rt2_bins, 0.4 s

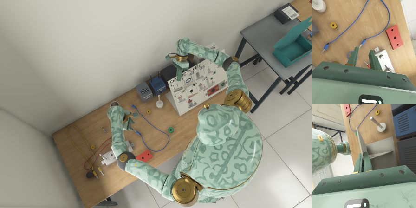R 403 -317 245, -22 59 -78, 78 -36 -50, 3. L 500 63 146, -27 -12 -96, -42 91 1, 32. Base. Camera 57 329 1624, 25 -29 -92, -83 -55 -5

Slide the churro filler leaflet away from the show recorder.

0 118 133 128 128 128 128 254 128 128 128 128 128 128 182 128 128 128
